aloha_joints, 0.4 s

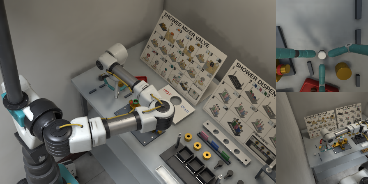R joints 92 27 -92 120 86 -89 45, 485 8 5, 0 0 -100, 67 74 0, 31, tips 0 -22 167, 19 11 167, -19 11 167. Torso joints 287. Camera -202 -833 1417, 43 44 -79, 75 -66 4
[1.611, 0.476, -1.598, 2.102, 1.504, -1.556, 0.790, 0.18, 0.000, -0.022, 0.167, 0.019, 0.011, 0.167, -0.019, 0.011, 0.167, 0.287]

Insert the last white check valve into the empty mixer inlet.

[1.585, 0.474, -1.618, 2.097, 1.469, -1.540, 0.790, 0.18, 0.000, -0.022, 0.167, 0.019, 0.011, 0.167, -0.019, 0.012, 0.167, 0.286]
